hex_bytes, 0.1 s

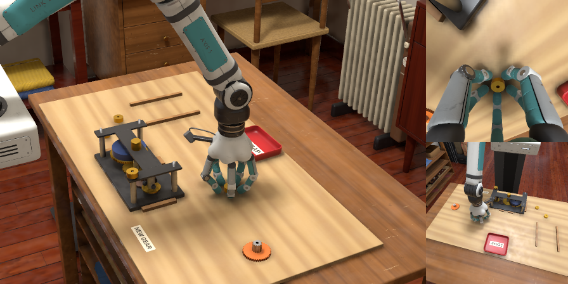R 50 962 1353, 0 100 -1, 94 1 35, 38, tips 0 -27 145, 26 -9 146, 16 22 146, -15 22 146, -25 -7 146. Base. Camera 1748, 1 53 85, 100 -1 0

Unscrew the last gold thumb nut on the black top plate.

800800800800800800BF58008008007F27FE7FE7F77F280C80080080080E7F97FF800800800
